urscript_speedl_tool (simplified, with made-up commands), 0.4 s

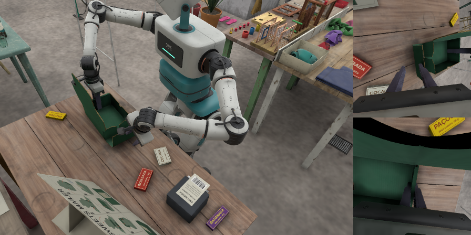R -355 899 945, 0 100 -1, -62 1 78, 9. L -143 837 688, -30 87 38, -54 -49 68, 47. Base. Camera 1722, 4 71 70, 100 -6 0

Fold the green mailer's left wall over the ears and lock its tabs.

right: speedl(in_tool([-0.001, -0.001, 0.019, -0.04, 0.00, -0.01]), a=5)
right: rq_move(242)
left: speedl(in_tool([-0.001, 0.120, 0.095, -0.32, -0.01, 0.00]), a=5)
left: rq_move(115)
set_base([0.000, 0.000, 0.000])
